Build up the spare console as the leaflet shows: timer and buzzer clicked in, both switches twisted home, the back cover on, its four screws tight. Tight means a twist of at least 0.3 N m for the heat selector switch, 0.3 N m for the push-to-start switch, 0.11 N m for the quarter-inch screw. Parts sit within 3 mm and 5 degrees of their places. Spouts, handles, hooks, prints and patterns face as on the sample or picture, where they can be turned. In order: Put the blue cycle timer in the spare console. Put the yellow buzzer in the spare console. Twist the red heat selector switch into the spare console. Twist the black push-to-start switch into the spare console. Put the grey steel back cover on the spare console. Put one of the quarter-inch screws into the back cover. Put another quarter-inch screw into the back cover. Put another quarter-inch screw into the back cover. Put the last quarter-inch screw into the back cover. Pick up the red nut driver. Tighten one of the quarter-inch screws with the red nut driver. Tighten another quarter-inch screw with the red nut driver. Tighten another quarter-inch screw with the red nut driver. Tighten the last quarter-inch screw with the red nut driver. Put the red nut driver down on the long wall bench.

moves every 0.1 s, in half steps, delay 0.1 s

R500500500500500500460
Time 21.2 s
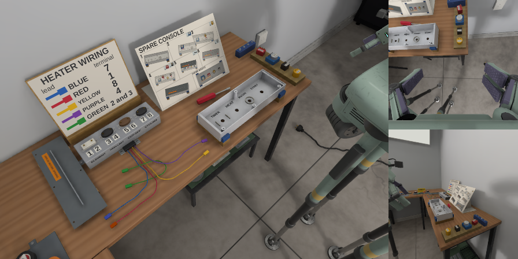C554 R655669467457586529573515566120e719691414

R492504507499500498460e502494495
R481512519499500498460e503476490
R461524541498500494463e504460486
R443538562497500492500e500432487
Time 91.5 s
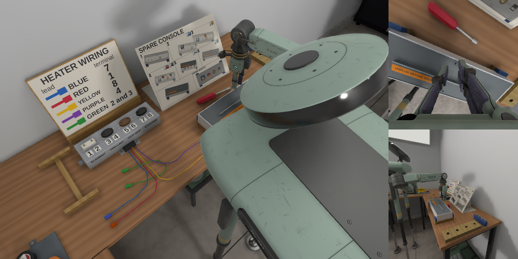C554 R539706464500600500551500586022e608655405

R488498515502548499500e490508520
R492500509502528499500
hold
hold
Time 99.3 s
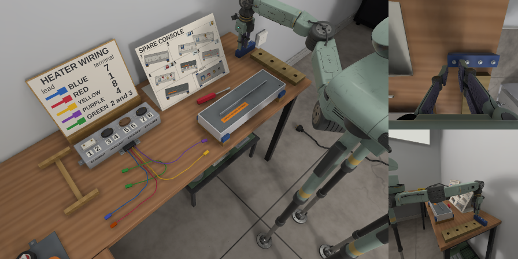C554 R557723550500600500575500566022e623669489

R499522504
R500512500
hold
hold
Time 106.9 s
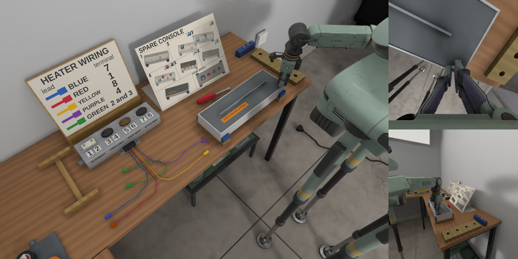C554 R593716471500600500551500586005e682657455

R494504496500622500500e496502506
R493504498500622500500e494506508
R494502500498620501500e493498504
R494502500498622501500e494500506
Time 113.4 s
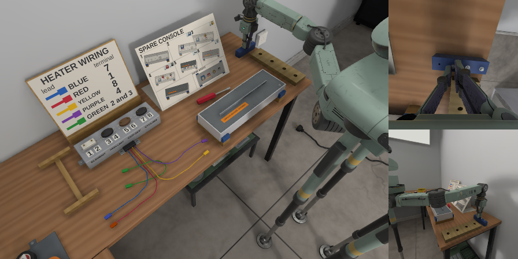C554 R563727556500600500568500573006e624675490

R500482500
R499460498500498500500
R501430489503488501500
R500414475504474501500
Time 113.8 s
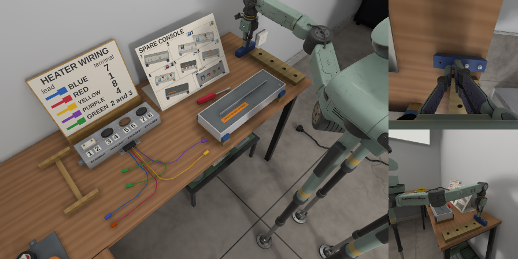C554 R563723556500600500568500573005e623673489

R498422452507452502500
R496446432507432502500e557482489
R498474425509422501500
R497490423508420499500
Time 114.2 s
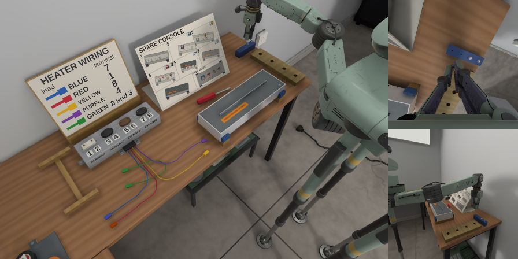C554 R562707546498600505540496591005e632666487

R496498421510420499500
R496500421512420498500
R496500421511420496500
R496500419511418494500
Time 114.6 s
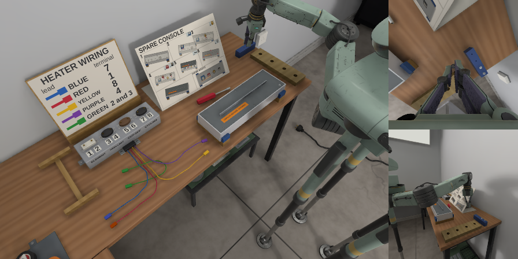C554 R562706530494599512484487598005e644667484

R494500422510420492500
R494500422509420490500
R496502419509420489500
R496500421509422489500
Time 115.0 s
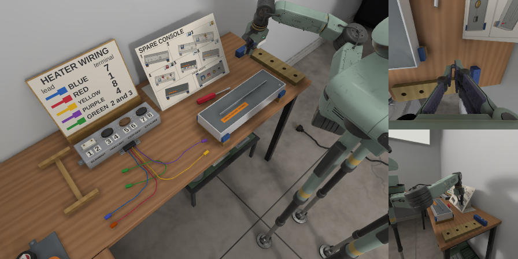C554 R561705513491598517431482570005e651667482

R497500423506420487500e506512500
R496500421506418485500
R496502419506420485500e502484495
R496502419503420484500e497468492
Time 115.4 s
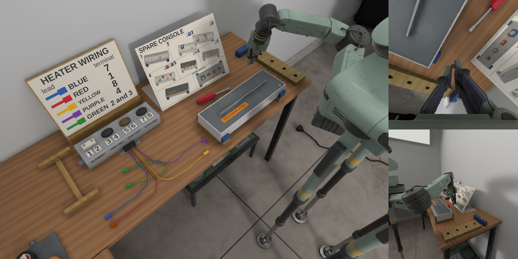C554 R560705496490598517403487519005e653669481

R496502421501422485500
R496502421499420485500
R496502421497422486500e481496506
R496502421497422484500e482476502
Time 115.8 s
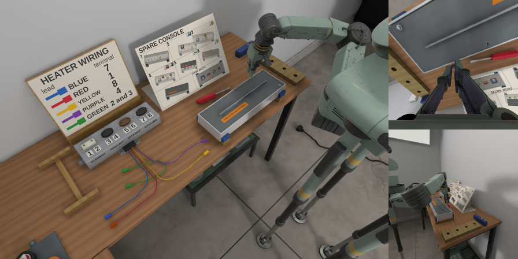C554 R559706479492599514408498461005e652666481

R496502419495420485500e470482506
R496502421494422487500
R497504418492418488500
R498504420492420490500e465490508
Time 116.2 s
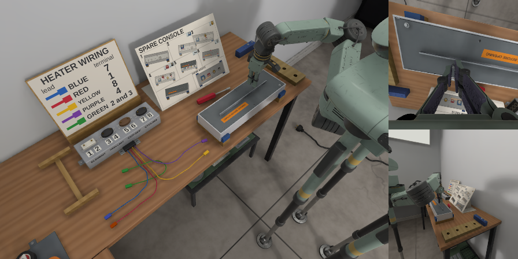C554 R559706462495600508444504417005e646663483

R495512424491424492500e466486505
R498520431492432494500
R498528456494456496500
R499526484497482499500
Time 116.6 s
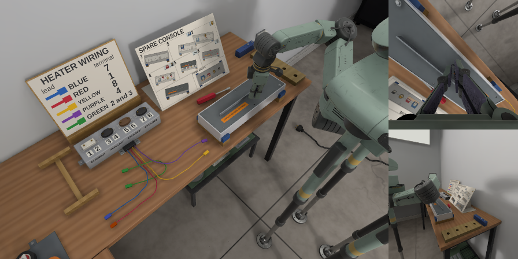C554 R558709446499600501498501400005e638664485

R499516496
hold
hold
hold
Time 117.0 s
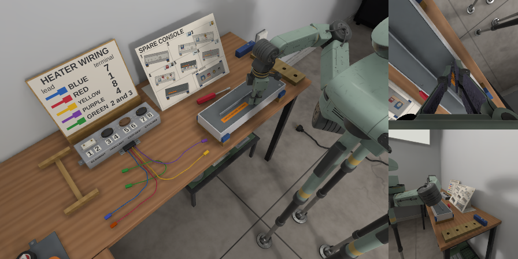C554 R558712444500600500506500400005e636666486

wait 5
R500504500
R501508502
R503512501
R502514499
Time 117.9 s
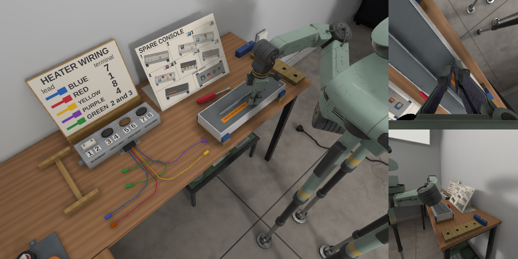C554 R558713444500600500506500400005e636667486

R500512500
R498510501499504498500
R501506502499532498500
R501502504500562500500
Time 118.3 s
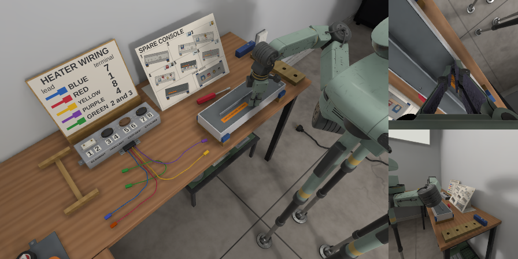C554 R558715444500600500505500400005e636668487

R502502506500592500500e521452482
R502502506500612500500
R504502505502620499500e518452479
R504502505502620499500e515476488
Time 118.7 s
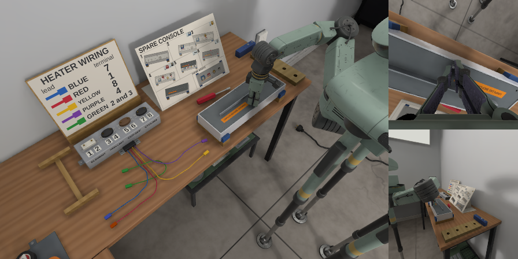C554 R558716445500600499447500415005e640659483

R506502504500620500500e509502497
R507502502500620500500e509500497
R507502502500620500500e509498497
R506502500500618500500e504506501
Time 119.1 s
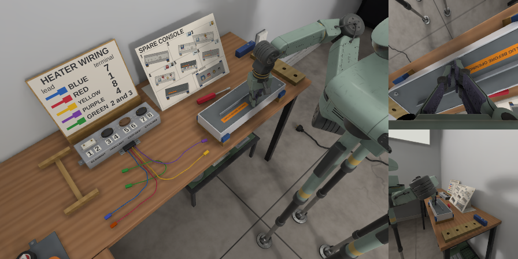C554 R559716445500600500401500487005e642657481

R506502498500618500500e506498498
R506502498500620500500e505496496
R505502496500620500500e500504500
R502502495500618500500e501494497
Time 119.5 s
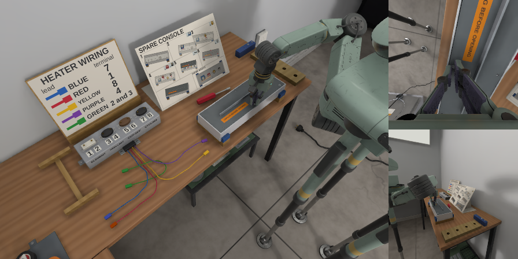C554 R561716445500600500427500568005e644656481

R502502495500618500500e499494498
R501502496500620500500e496502501
R498502494500618500500e496496499
R498502494500620500500e494498500
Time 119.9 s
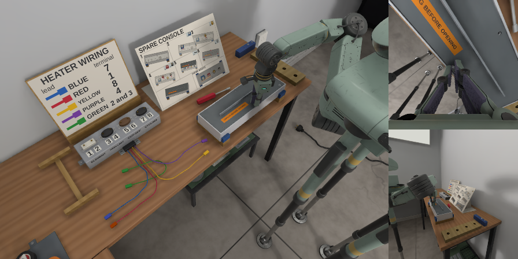C554 R561716444500600500505500600005e644656481

R496502495500618500500e494506506
R497502497500620500500e493502504
R495502498500622500500e493502504
R493502498500620500500e492508507
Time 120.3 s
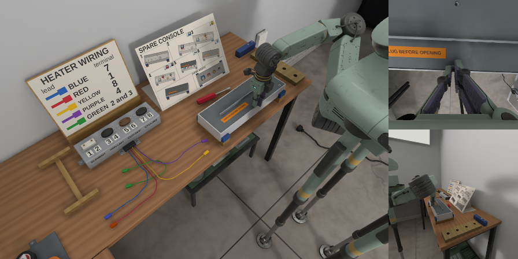C554 R561716442500600500580500560005e642656481

R494502500500618500500e493504504
R494502502500616500500e496496499
R494502502500596500500
R497502503500574500500
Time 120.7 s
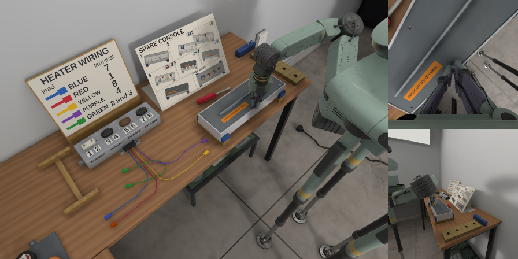C554 R559716442500600500598500479005e641656482

R499502503500542500500
R499500503500516500500
hold
hold
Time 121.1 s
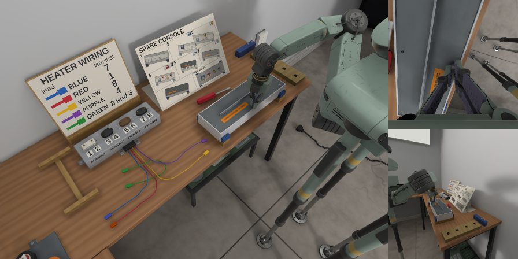C554 R559716442500600500584500446005e641651479

R500500500500498500516
hold
hold
hold
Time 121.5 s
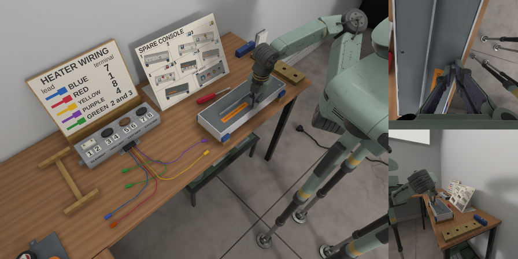C554 R559716442500600500584500446012e641651479

hold
hold
R500498500
R500484500
R500466506501498502500e505498496
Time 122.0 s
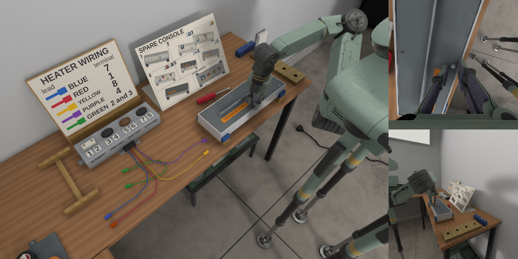C554 R559716442500600500584500446022e641651479

R503456535505490502500e520506497
R506460566510480503500
R508478590512472504500
R508494603516468505500
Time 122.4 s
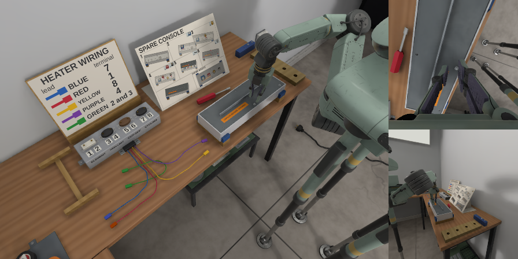C554 R559708449498600503588503453022e645652478

R509502607518468504500
R507504607518468504500
R507504607518468502500
R508504609517466501500e527536499
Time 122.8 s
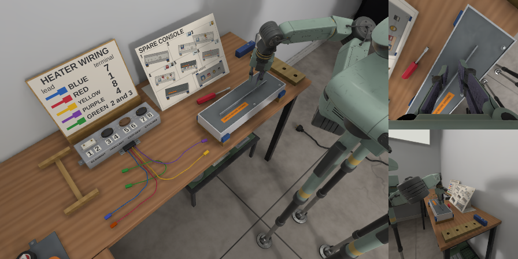C554 R561707471493599513596510475022e654659478

R510506609515468499500e522538501
R510506609512468498500
R507506606509468495500
R507508607506468494500
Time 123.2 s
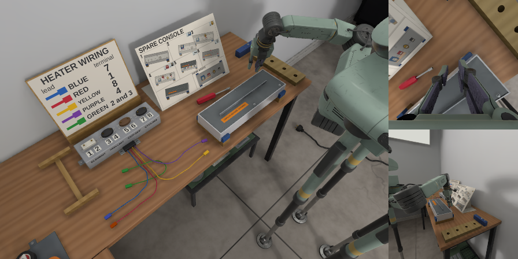C554 R563708495489597520599511500022e658667478

R507508607504468492500
R509508607501466491500
R509508607497466491500
R508510605494468489500
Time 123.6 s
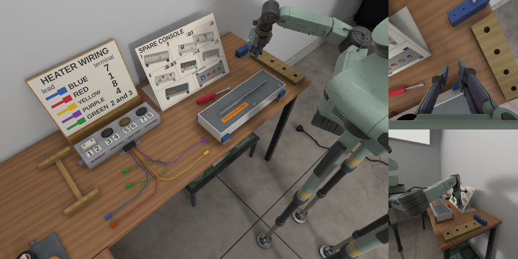C554 R565709517489598519597506524022e656670480

R507512607492468488500
R507512606492468488500
R507510606490466489500
R508512603490466489500
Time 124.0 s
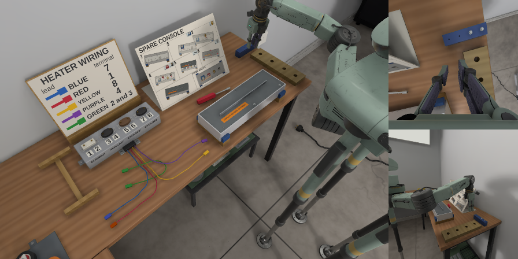C554 R567712540494599510589501546022e644671485

R506528593490470491500
R505542576491476492500
R501542546496486495500
R498532518
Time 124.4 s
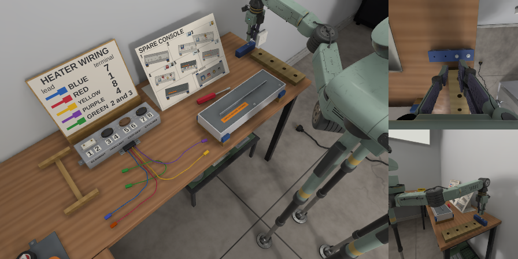C554 R569717559499600500577501564022e625673489

R497516503
hold
hold
R500500500
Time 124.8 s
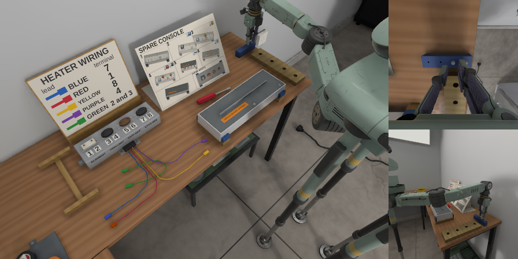C554 R569722561500600500575500566022e622675490

R500500500
hold
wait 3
R500512500500500500493
R500524500
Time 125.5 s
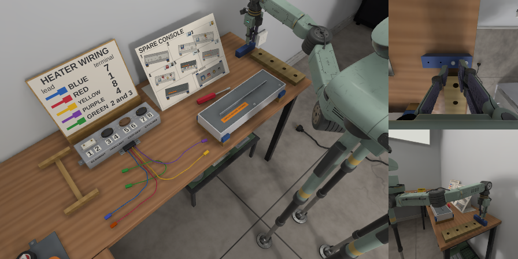C554 R569722561500600500575500566022e622675490

R500526500
R500520500
R500512500
hold
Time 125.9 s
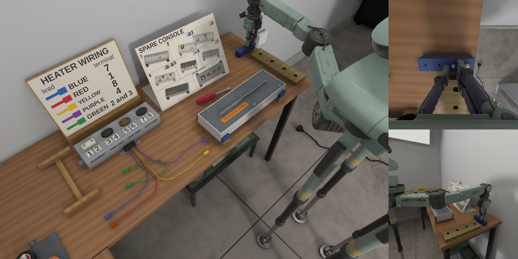C554 R569727561500600500575500566015e623677490

hold
hold
R500500500500500500485
hold
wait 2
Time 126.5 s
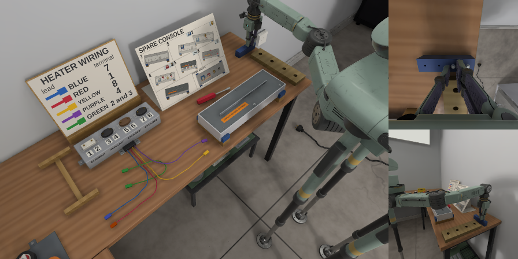C554 R569727561500600500575500566011e623677490

hold
hold
hold
hold
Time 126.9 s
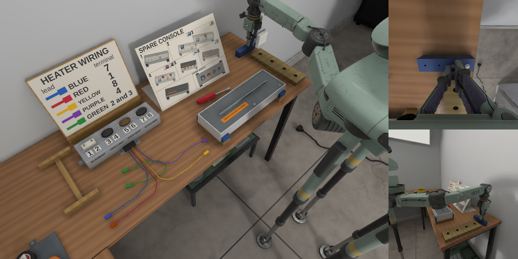C554 R569727561500600500575500566005e623677490

R500490500
R500472500
R497444492501494502500
R494416481501484502500
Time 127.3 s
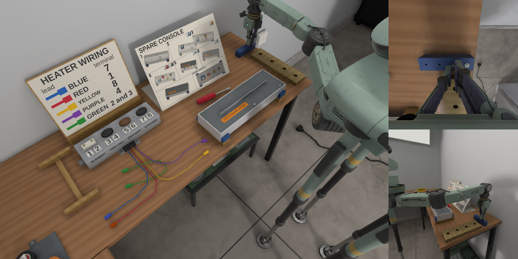C554 R569724561500600500575500566005e623676490

R488414458503464501500
R477436432505440502500
R472462412508424504500e568494487
R469484403510418503500e563508491
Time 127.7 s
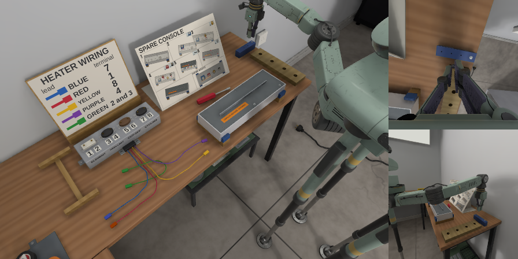C554 R566708553498600503556498583005e628668488

R468496401509416501500
R469500403509416501500
R471500402510416499500
R470500400512414498500
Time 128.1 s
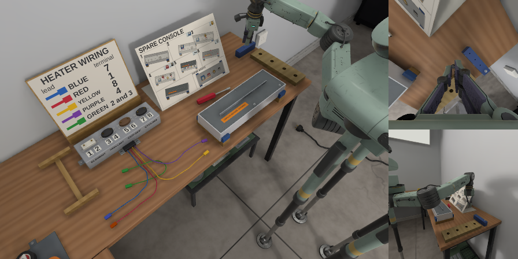C554 R559706532494599509499491600005e640670486

R468500401511416496500
R468500399511416494500
R468500401513416494500
R468500399512414492500
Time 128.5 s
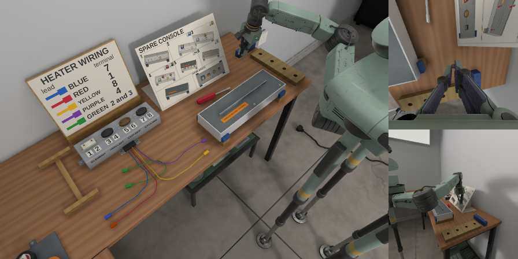C554 R553706511490599514442483579005e644671485

R468500399511414490500
R468502401509418489500e481474500
R468502401508416487500e471470501
R469500403508418487500
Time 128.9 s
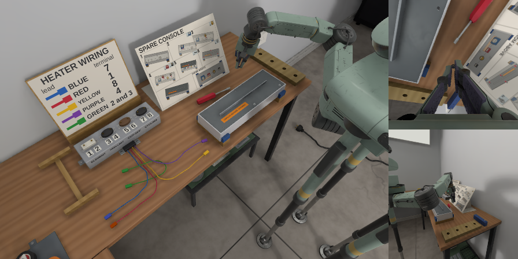C554 R546706490488598516405484528005e641668485

R468500401506416487500
R469502398506416485500
R470502400506418485500
R468502401503416484500
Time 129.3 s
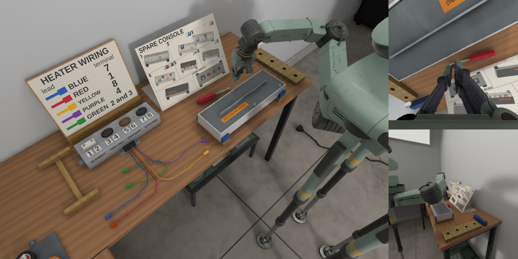C554 R540706469488598514406494468005e631666487

R469502403501416485500e422490501
R471502402499418485500e427468491
R471502402497418486500e420476489
R471500402496418489500
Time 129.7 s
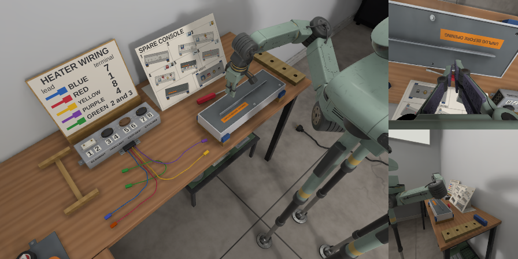C554 R533706448492599510442504419005e615662487

R471502402496418489500
R471502402496418489500
R471508402495418491500
R471516410494424494500
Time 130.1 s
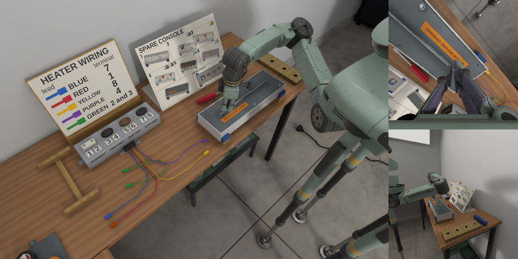C554 R527706427497600505500505400005e594662484

R479524431494440496500
R490528465497468497500
R497524491
hold
